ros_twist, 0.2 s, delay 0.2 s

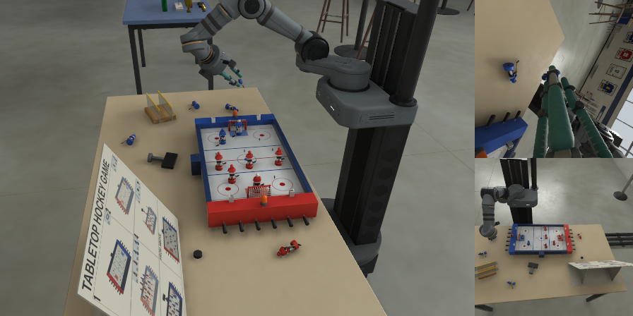R 434 -240 120, -61 -42 -67, 10 -88 46, 32. Base. Camera 723 1248 739, -16 -82 -55, -98 19 1

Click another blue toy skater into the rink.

twist: {linear: {x: 0.013, y: 0.179, z: 0.076}, angular: {x: -0.04, y: -0.65, z: -0.26}}
gripper: {position: 0.023}
cmd_vel: {linear: {x: 0.000, y: 0.000}, angular: {z: 0.00}}
